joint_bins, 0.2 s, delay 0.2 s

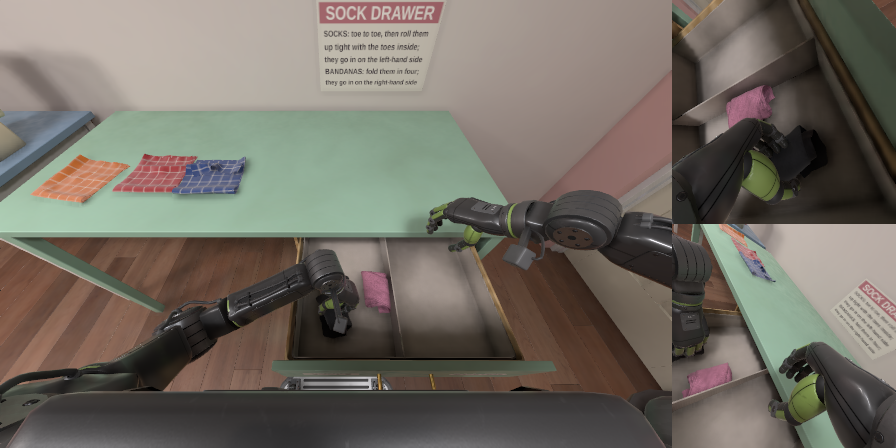R joints 63 87 -71 134 75 -41 12, 383 -243 276, 11 10 -99, 77 62 15, 42, tips 15 18 125, 21 76 125, 4 75 125, -13 76 122, -27 78 109. L joints 28 16 -64 110 34 -94 -5, 289 7 65, -11 41 -90, -24 87 43, 49, tips 15 -15 124, 21 -79 125, 4 -79 125, -13 -79 122, -28 -82 109. Torso joints 370. Base. Head 0 52. Camera 96 -2 694, 62 0 -79, 0 -100 0

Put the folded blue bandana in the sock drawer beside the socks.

128 128 128 128 128 128 128 112 128 128 128 128 128 128 128 128 128 128 128 128 128 128 128 128 128 128 128 128 124 131 125 128 128 128 128 129 128 128 128 128 128 126 128 128 126 128 128 128 128 128 128 128
